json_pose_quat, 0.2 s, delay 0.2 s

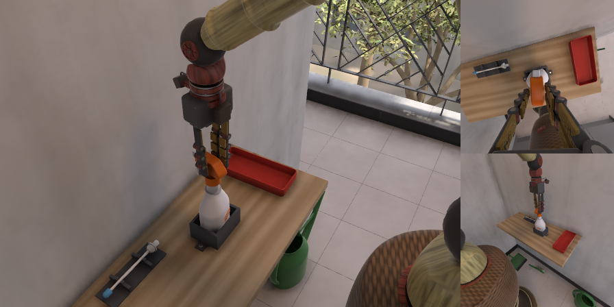R 510 -192 1083, 0 0 -100, -54 -84 0, 36. Base. Camera 316 489 1715, 17 -74 -65, -98 -20 -2
{"arm": {"position": [0.510, -0.192, 1.083], "rotation": [0.002, -0.959, 0.283, -0.001], "gripper": 0.036}, "base": [0.000, 0.000, 0.000]}

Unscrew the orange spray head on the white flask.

{"arm": {"position": [0.510, -0.192, 1.107], "rotation": [0.002, -0.954, 0.300, -0.002], "gripper": 0.056}}
